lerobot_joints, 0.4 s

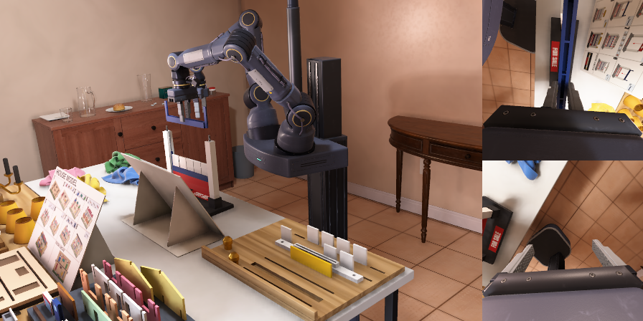R joints 4 -6 -30 120 -24 56 10, 269 -413 297, 0 0 -100, -52 -85 0, 110. L joints -18 44 36 81 142 -81 172, 434 -52 355, 0 1 -100, 93 36 0, 17. Torso joints 586. Base. Camera 865 1778 737, -32 -90 -29, -93 35 -7
{"right_j1.pos": 3.5, "right_j2.pos": -5.8, "right_j3.pos": -29.7, "right_j4.pos": 119.5, "right_j5.pos": -23.7, "right_j6.pos": 56.3, "right_j7.pos": 10.0, "right_grip.pos": 100, "left_j1.pos": -17.8, "left_j2.pos": 44.0, "left_j3.pos": 35.5, "left_j4.pos": 81.2, "left_j5.pos": 142.2, "left_j6.pos": -80.9, "left_j7.pos": 172.1, "left_grip.pos": 15, "t1.pos": 586.0, "forward.pos": 0.0, "left.pos": 0.0, "turn_left.pos": 0.0}

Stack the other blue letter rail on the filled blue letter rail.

{"right_j1.pos": 3.5, "right_j2.pos": -5.8, "right_j3.pos": -29.7, "right_j4.pos": 119.5, "right_j5.pos": -23.6, "right_j6.pos": 56.3, "right_j7.pos": 9.9, "right_grip.pos": 100, "left_j1.pos": -18.1, "left_j2.pos": 45.7, "left_j3.pos": 34.8, "left_j4.pos": 82.4, "left_j5.pos": 141.3, "left_j6.pos": -78.1, "left_j7.pos": 173.3, "left_grip.pos": 0, "t1.pos": 586.0, "forward.pos": 0.2, "left.pos": 0.1, "turn_left.pos": 0.0}
